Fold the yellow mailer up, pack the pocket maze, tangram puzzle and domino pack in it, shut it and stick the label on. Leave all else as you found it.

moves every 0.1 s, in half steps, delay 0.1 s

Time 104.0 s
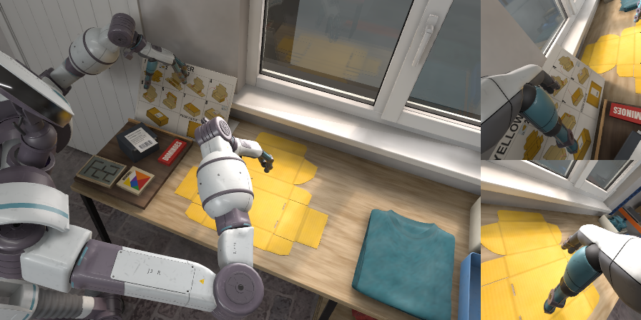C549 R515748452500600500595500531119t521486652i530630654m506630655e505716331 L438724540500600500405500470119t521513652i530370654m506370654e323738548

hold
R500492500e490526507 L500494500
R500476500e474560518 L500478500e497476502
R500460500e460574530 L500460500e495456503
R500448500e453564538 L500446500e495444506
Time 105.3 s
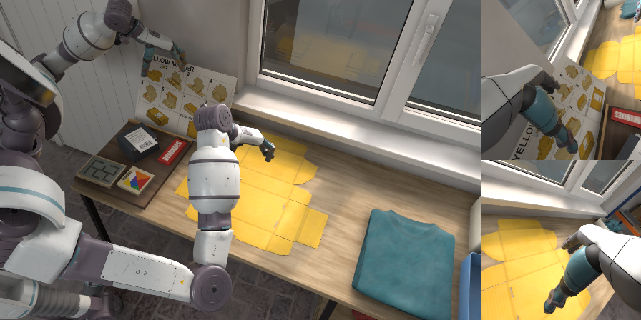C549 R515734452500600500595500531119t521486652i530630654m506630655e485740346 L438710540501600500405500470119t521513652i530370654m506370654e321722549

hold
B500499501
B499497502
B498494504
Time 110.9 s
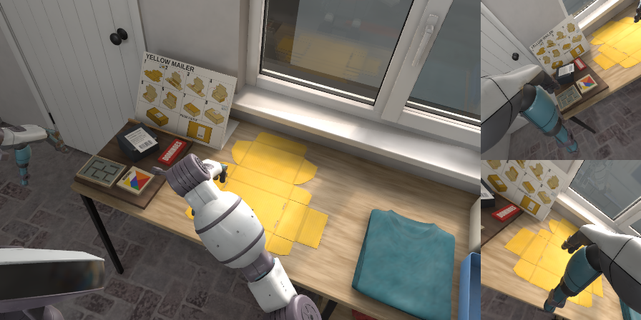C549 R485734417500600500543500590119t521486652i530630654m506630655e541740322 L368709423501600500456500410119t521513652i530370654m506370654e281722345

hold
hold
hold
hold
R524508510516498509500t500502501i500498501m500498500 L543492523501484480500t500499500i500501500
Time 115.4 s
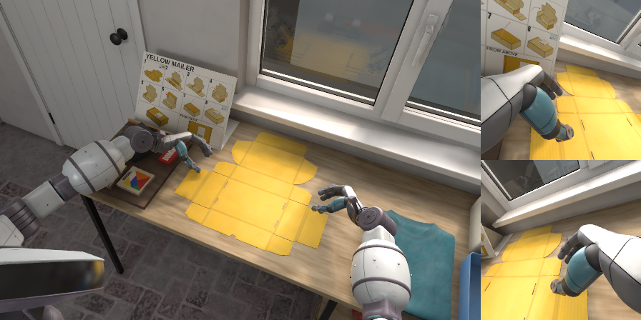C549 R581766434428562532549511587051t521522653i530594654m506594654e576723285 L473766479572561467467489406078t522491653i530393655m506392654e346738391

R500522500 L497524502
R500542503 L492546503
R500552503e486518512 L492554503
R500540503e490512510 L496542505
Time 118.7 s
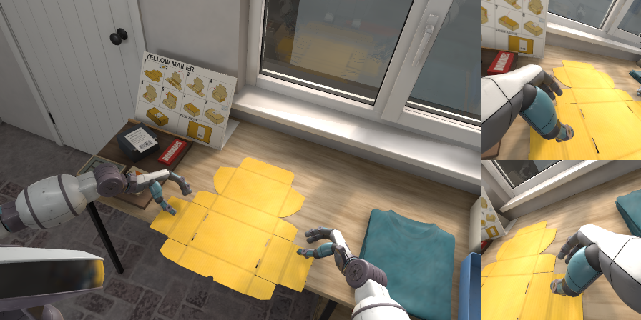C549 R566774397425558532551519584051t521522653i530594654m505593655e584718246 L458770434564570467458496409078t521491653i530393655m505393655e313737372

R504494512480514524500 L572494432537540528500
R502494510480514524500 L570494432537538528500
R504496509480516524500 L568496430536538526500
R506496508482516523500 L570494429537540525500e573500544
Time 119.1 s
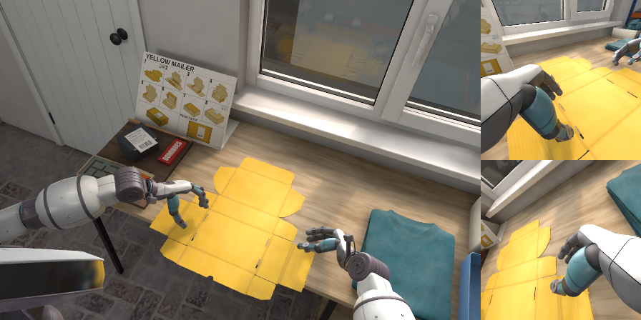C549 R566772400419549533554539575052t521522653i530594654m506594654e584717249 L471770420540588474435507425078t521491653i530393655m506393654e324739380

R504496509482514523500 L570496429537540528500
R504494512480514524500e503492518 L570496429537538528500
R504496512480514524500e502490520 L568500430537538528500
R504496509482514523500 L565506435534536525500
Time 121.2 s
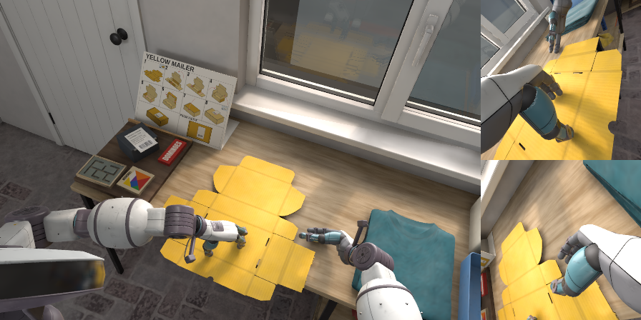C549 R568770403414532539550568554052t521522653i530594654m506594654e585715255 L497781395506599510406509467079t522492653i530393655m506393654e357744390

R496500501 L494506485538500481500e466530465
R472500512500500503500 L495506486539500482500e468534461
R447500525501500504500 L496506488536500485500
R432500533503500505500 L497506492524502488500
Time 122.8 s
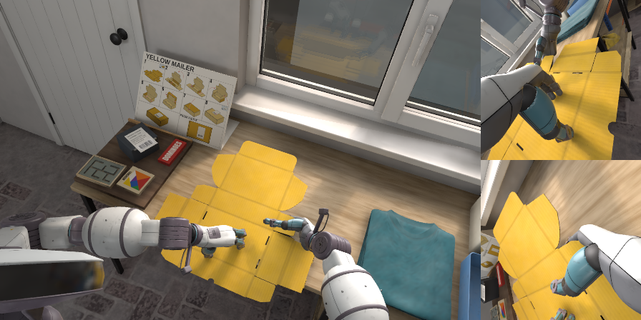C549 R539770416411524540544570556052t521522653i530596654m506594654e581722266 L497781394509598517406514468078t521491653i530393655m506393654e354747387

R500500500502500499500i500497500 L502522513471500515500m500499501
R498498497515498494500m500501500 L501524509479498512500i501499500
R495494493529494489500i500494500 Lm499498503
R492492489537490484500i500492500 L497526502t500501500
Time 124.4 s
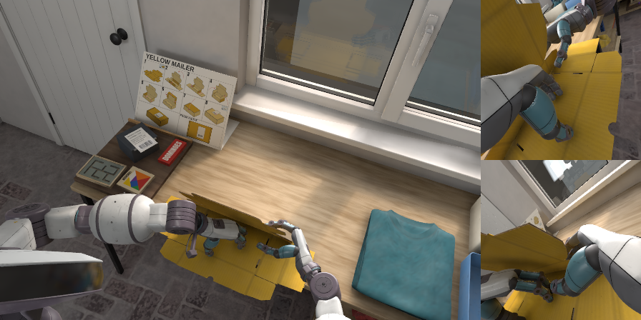C549 R532768400413530540539490592051t521522653i530589654m506597655e563750242 L497781395503600502406504466077t521491653i530393655m506394655e358742391

R505516531503470476500i500501500m500494499e507496569 Lm499492501
R503520539503464469500i500502500e506494589 L498522501498500504500m499492501
R500522542507462468500i500502501m500496499e501494592
R493522539517464471500i500502500 Lm499493500
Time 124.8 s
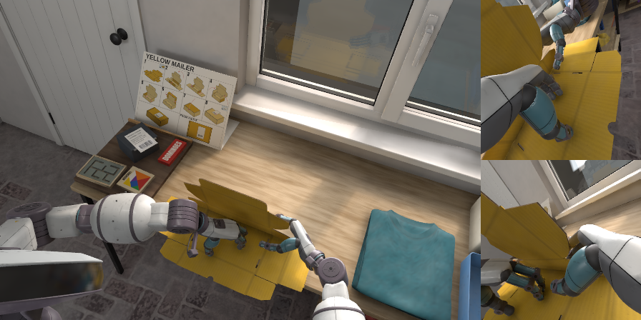C549 R533771405413543524518483597050t521522653i530592654m506592654e563750253 L497781395502600501406502466077t521490653i530393655m506393655e359742392

R488524538523466477500m500502500 Lt501502500
R486526529522474482500i499500500 Lm499493500
R489526522516482489500m500503501 Lt501503500
R495528511
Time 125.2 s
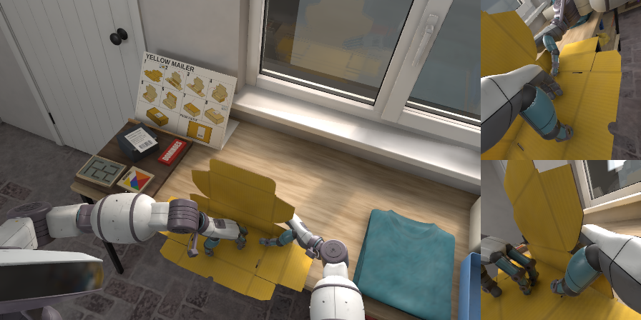C549 R531776411417554513494467594052t521522653i530595654m506593654e559752269 L497781395501600501406502467078t521490653i530393655m505391655e359742392

R498528504502496496500 Lt501503500
Lm500497500
R496520501t492497500 Lt501504500m500498500
R494518502500502500500t490496500i501496500
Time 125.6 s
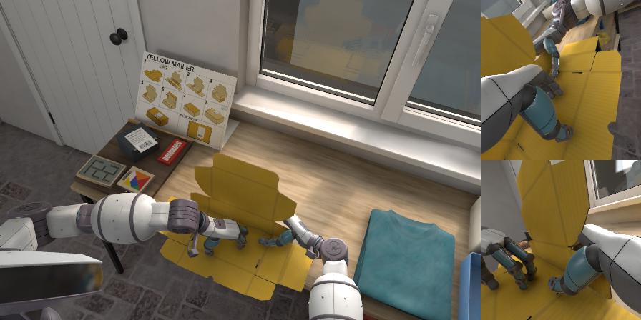C549 R531778412418555511490466593050t528525653i529596655m506594655e557753273 L497781395501600501406501466079t521490653i530393655m505389655e359742392

Rt488495500 Li499500500m500500501
R494516502t487495500i501495500 Lm501501500
Rt485494500 L497516500
Rt484494500i500495500 L498486490m501502500
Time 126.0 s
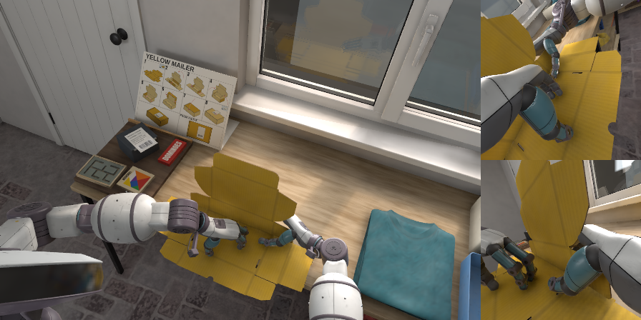C549 R531778412417555511491467594050t528524653i530596655m506594655e558753273 L497781395501600501406501466079t521491653i529393654m505389655e359742392

Rt483493499i500495500 L496456473500498497500t501504501m501503501
Rt481493499 L500448451505492479500t500500501i501500500m500503500
Rt480494499 L503466432511484463500t500498500
Rt479494499 L504484422513480452500
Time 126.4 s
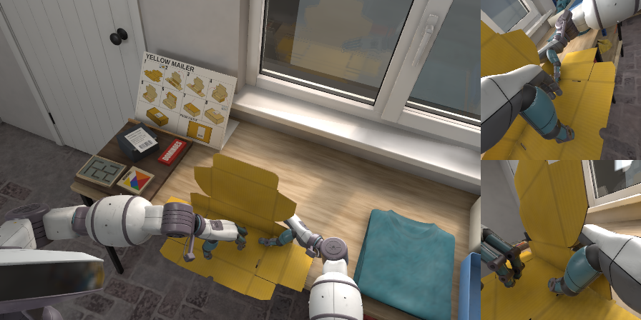C549 R531778412417555511491467594050t528523653i530594655m506594655e558753273 L497773388509600503408510463081t522494654i530393655m506392655e358743391

Rt478494499 L507484419513478449500
Rt478493498 L507486419513478449500e459594382
Rt477493498 L509488418514478451500t499499500e467586379
Rt476493498 L512502426514480454500e473582370
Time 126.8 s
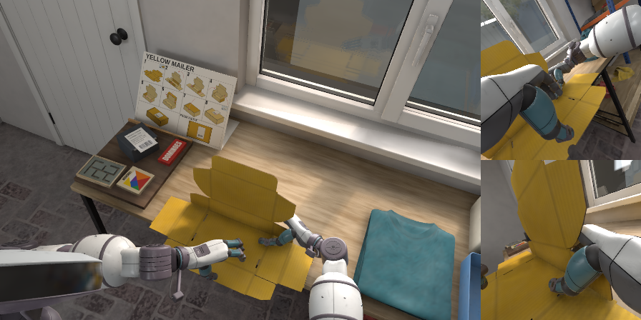C549 R531778412417555511491467594050t526523653i530593655m506594655e558753273 L499769373540590516424543452079t522492653i530393654m506392655e348760372

Rt476493498i500498499 L516520435511484460500
Rt475492497 L524556454507490475500
Rt474492497 L532584480
Rt474492497 L539584514e520522466
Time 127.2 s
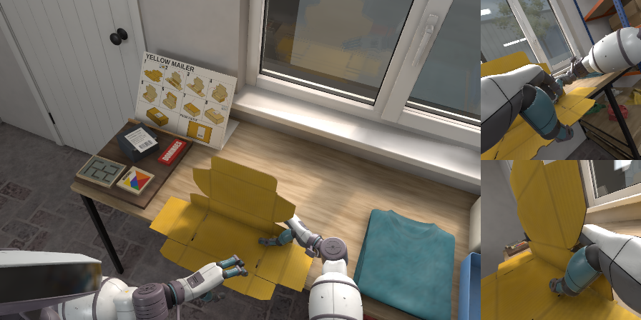C549 R531777412417555511491468594050t525523653i529593654m506594655e558753273 L503775362557578526440561448078t521491653i530393654m506392655e345775347

Rt474492497i501499500 L543562543e528506505
Rt473491497 L540532565e532494531
L536506570e531488544
Rt472491496i501499500 L518470543e518486543
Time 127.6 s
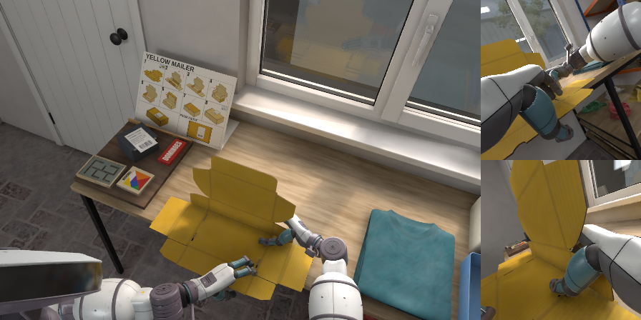C549 R531777412417555511491468594050t524523653i530593654m506594655e558753273 L511786370557578527441562448078t521491653i530393654m506392655e350777345

L502440510e510486535
Rt472490496 L500422503e510484539
Rt472490496 L506420513t499496500e518480546
Rt472490496 L514428534t499495500e526474555
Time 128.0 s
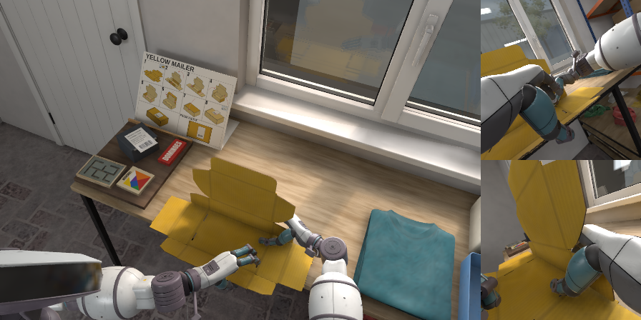C549 R531777412417555511491468594050t523523653i530594654m506594655e558753273 L512774373558577527441562448082t522495653i530393654m506392655e353774352

Rt472489496i501499500 L522440553e530470560
L529460565502502499500t499494500e528472554
Rt472489496 L532480573505500497500t498492501e523478540
Rt472488496 L528502571507500493500t498490501e514490520
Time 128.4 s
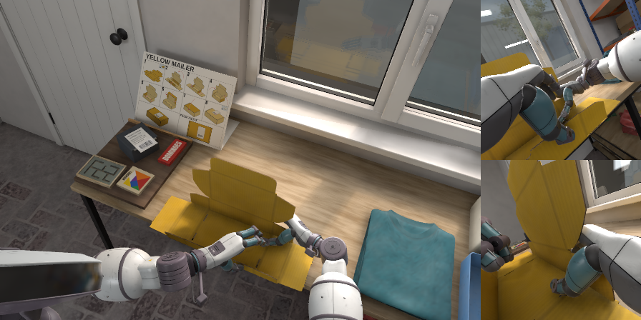C549 R531777412417555511492468594050t522523653i530594654m506594655e558753273 L517763383558577527441563449084t522496653i530393654m506392655e359769362

Rt473488496 L525516563509500491500t498489501e507502500
Rt473487497 L516518540t498489500
L507508517t497490500
Rt474487497 L492488489498500504500
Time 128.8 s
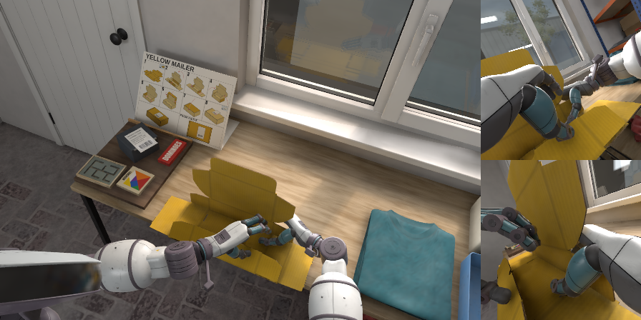C549 R531777412417555511492468594051t522523653i530594654m506594655e558753273 L520764393561573530444567451077t523490654i530393654m506392655e361768365

Rt474486496 L482468471495500506500
L477448474493500507500t497498499
L471444491493500507500i500502500m500502500e489468540
Rt475485497 L447462525485498503500t498500499e456460538
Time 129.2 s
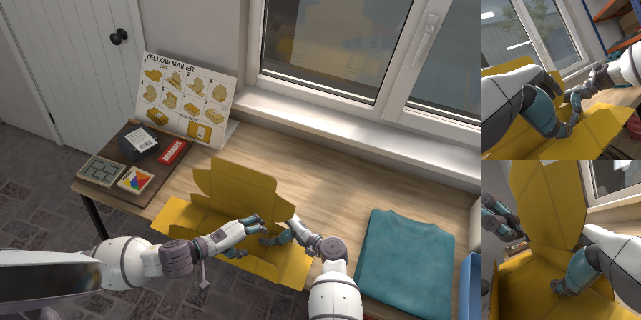C549 R531777412417555511491468594051t522523653i530595655m506594655e558753273 L517756388559576527442563449072t520485653i530393654m506392655e361766367

L421490551476496500500t501503500i500503500m500503500e418458526
L402508566470494499500t502504500e395454515
Rt475485497 L399508565469492497500t502502500i500502500e393448511
L402506566469492497500m500502500
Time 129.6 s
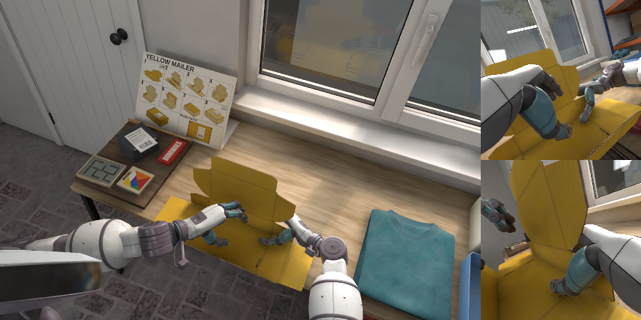C549 R531777412417555511491468594051t522522653i530594655m506594655e558753273 L500753397558580516443554438072t521487653i530396654m506395655e347758373

Rt476485497 L402508566469492497500t500498500i500502500
L403506568469494497500i500501500m500501500
Rt477484497i500498501 L402508566469494497500i500501500e400420504
L402510569469492497500t500498500i500503500m500503500e405414503
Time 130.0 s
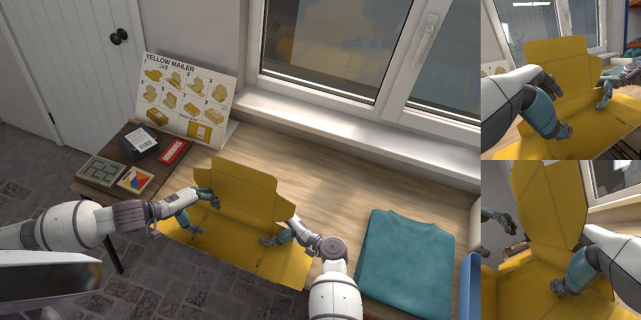C549 R531777412417555511491468594051t523523653i530595655m506594655e558753273 L480753410559580502448540425069t521486653i530397654m506397655e325746374

Ri500497500 L406514571469492497500i500501500m500501500e413414502
L417526577467492499500i500501500m500501500
Rt478484497 L431540587464492498500t500496500i500504500m500504500
L453556594466492497500t500499500i500501500m500501499
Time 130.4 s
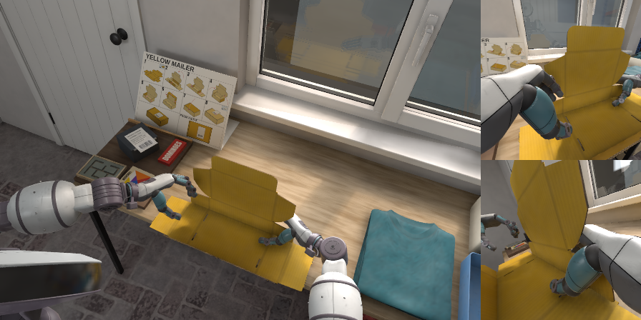C549 R531777412417555512492467594051t523523653i530594655m506594655e558753273 L462756424561578487453523415066t521485653i530399654m506398655e308729375

Rt478483497 L475568593469494497500t500499500i500501500
L503576581470494499500t500498500i500502500m500502500
Rt479484497i500498499 L528574561474494498500t500499500i500501500m500501500
L559560515484496499500
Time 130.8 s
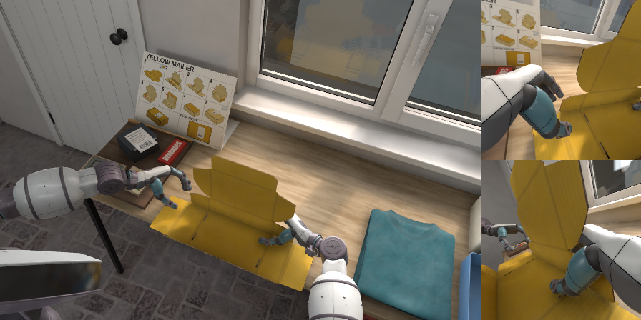C549 R531777412417555512491467594051t523522653i530594655m506594655e558753273 L458769441564572473457504410061t521483653i530401655m506401654e309724379

Rt479484497 L577540471t500498500i500502500m500502500e555550505
L549518451t500499500i500501500m500500501
Rt486489499i500498500m500499500 L507504454501498502500
Rt494496500i500499500 L483498455501496502500t500499500i500501500m500502500
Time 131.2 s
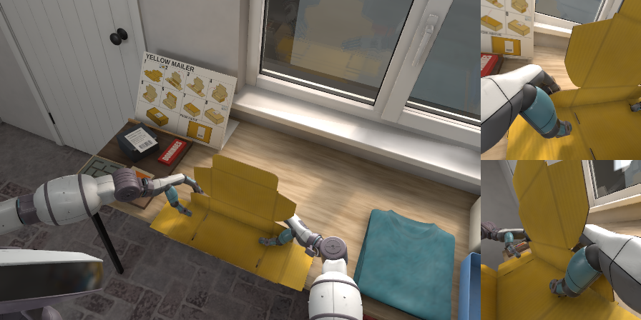C549 R531777413417555511491467594052t524522653i530595654m506594655e558753273 L468776436565571471459500409059t521481653i530403655m506402655e319733381

Rt496498500i500499500 L487498458500496500500m500501499
Rt496498501 L495498472
L501500487
Rt492497501i500499500m500499500
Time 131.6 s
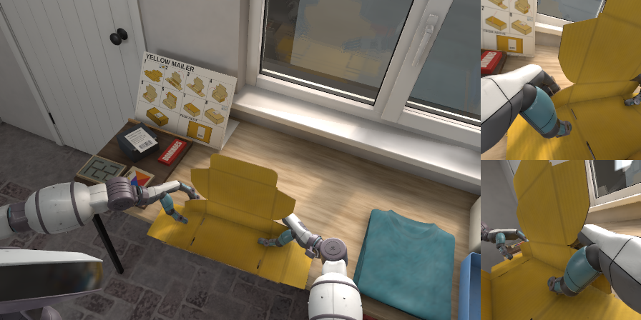C549 R531779412417555511491467594049t530525653i530595654m506593655e558753273 L465775429565571472461500408058t521481653i530402655m506403654e314734376

Rm500501500
Rt491497500 L498502504500498500500t500499500i500502500
L482504513500494500500t500494500i500506500m500502500
Ri500499500m500498500 L467504518500490500500t501488499i500509499m500504500
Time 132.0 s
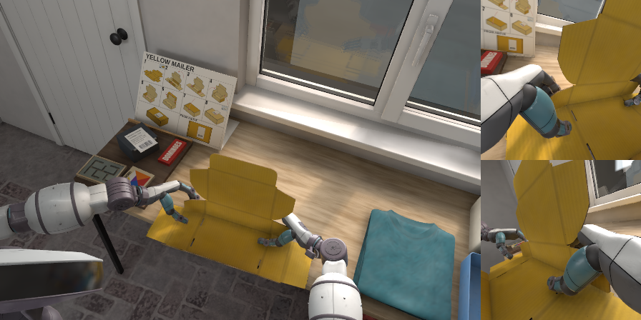C549 R531779412417555511490467594048t531525653i530594654m506594655e557753273 L465775429565571473462500408057t521480653i530402655m506402654e314734376

L464502498500490500500t501487499i500509499m500504500
L478496472500492500500t500505500i500497500m500500501
L499496450i500494501
Rm500502500 L517494447500496500500t499510501i500493500m500498500e501522480
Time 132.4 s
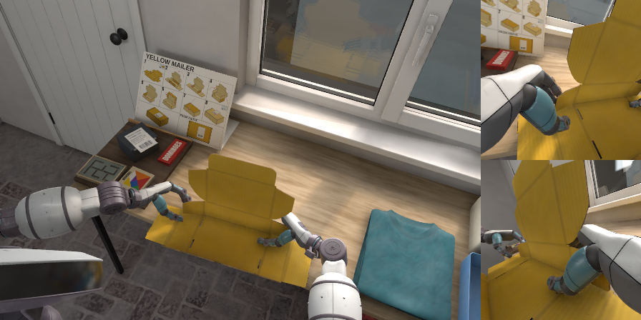C549 R531779412417555511490467594047t531525653i530594654m506592655e557753273 L459775427567571477467500405047t522473653i530406654m506405654e309734372

Ri500499500m500499500 L535494449500492500500e517538483
Rm500499500 L540492460500490500500i501499500
L532496475500492500500
L514498492i501501500
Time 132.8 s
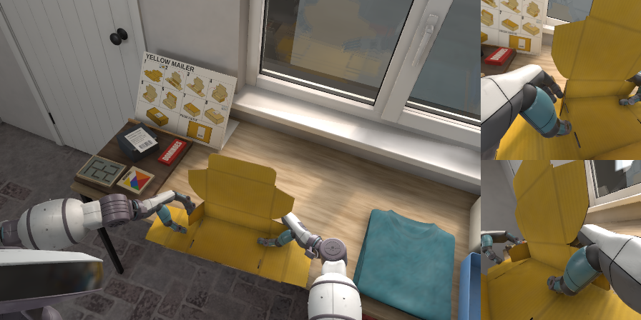C549 R531779412417555511490467594047t531525653i530594655m506591655e557754273 L465773417568571481473500404057t521480653i530401654m506404654e311741368

hold
Li500502500
hold
Li500502500
L503504500i500503500
hold
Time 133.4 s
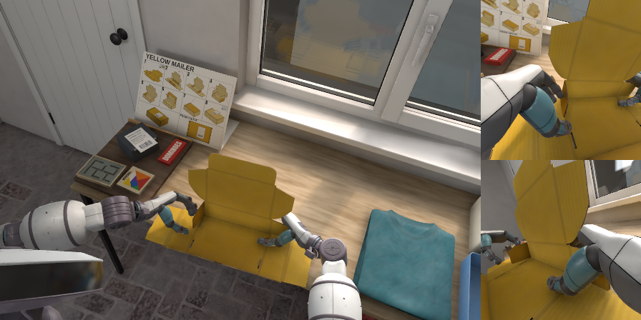C549 R531779412417555511491467594047t531525653i530594655m506591655e557754273 L466773417568571482474500404057t521480653i530402655m506404654e313743367

hold
hold
L527500476500486500500i501502500
L553498458499472498500
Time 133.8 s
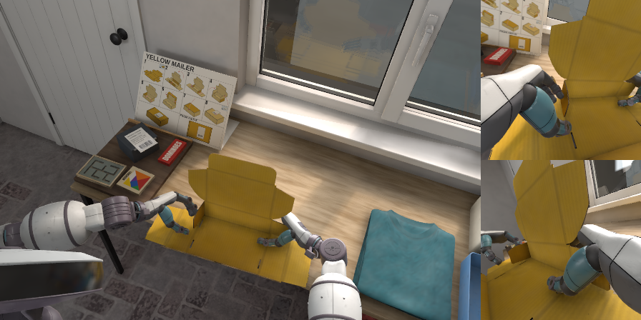C549 R531779412417555511491467594047t531525653i530594655m506591655e557754273 L466773417568571482474501403056t521480653i530404655m506404654e313743367

L576496454499466498500
L579496474502464499500e618600459
L583500493503464500500
L579502508500466500500i500499500
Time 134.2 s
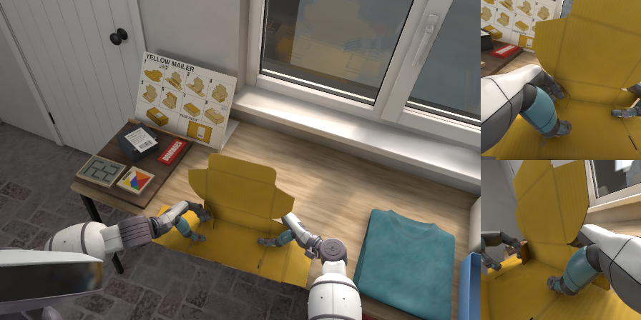C549 R531779412417555511491467594046t531525653i530594655m506591655e557754273 L480773410571570498498500400055t521480653i530406655m506404654e330762358

L554502511500478500500
Li499499500
Li499499500
Li499498500
